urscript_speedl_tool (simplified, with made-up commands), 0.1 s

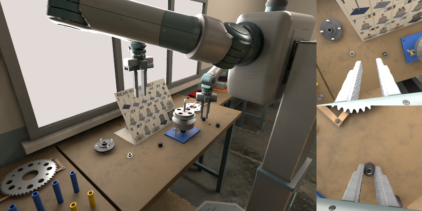R 316 549 1082, 0 100 0, 99 0 -11, 23. L -84 281 790, 0 100 0, 78 0 62, 32. Base. Camera 579, 0 40 92, 100 -1 0

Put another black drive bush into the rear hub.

right: speedl(in_tool([-0.010, -0.009, -0.051, 0.00, 0.00, 0.00]), a=5)
right: rq_move(254)
left: speedl(in_tool([0.000, 0.000, 0.000, 0.00, 0.00, 0.00]), a=5)
left: rq_move(192)
set_base([0.000, 0.000, 0.00])
